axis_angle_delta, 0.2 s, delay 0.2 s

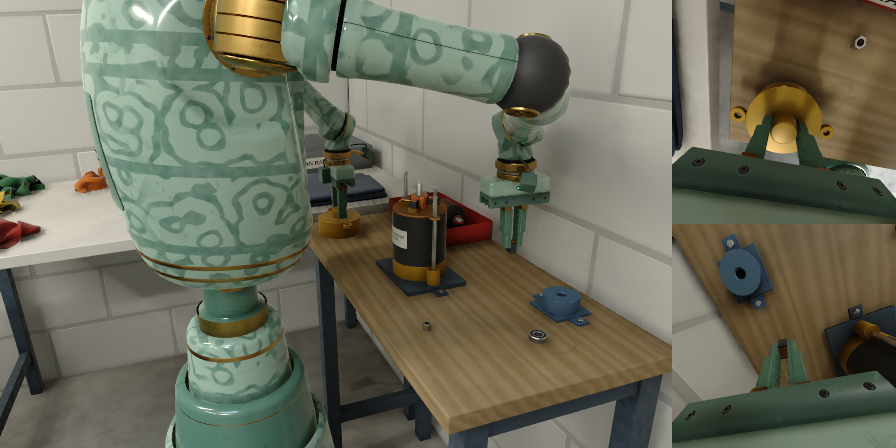R 508 -115 872, 1 -2 -100, -98 18 -1, 11. L 314 297 834, -1 0 -100, -3 -100 0, 34. Base. Camera -77 -857 1243, 29 89 -34, 94 -33 -4

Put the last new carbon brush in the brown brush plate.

right position: -5.0 4.3 7.4; rotation: 0.00 0.04 1.00 17.6; gripper: 0.0
left position: 0.0 0.0 0.1; rotation: 0.14 -0.96 -0.23 0.1; gripper: 2.3
base: 0.0 0.0 0.0
